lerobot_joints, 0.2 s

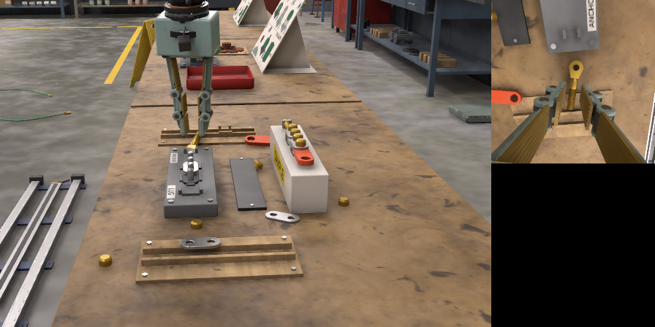R joints -18 43 103 13 31 110, 777 277 919, 2 12 -99, -97 23 1, 28. Torso joints 150. Camera 784 -1058 1303, 8 94 -34, 100 -8 0
{"j1.pos": -17.6, "j2.pos": 43.2, "j3.pos": 103.3, "j4.pos": 12.7, "j5.pos": 30.7, "j6.pos": 110.2, "grip.pos": 16, "t1.pos": 150.5}

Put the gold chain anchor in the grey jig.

{"j1.pos": -17.7, "j2.pos": 44.4, "j3.pos": 103.3, "j4.pos": 13.2, "j5.pos": 29.5, "j6.pos": 109.7, "grip.pos": 16, "t1.pos": 150.4}
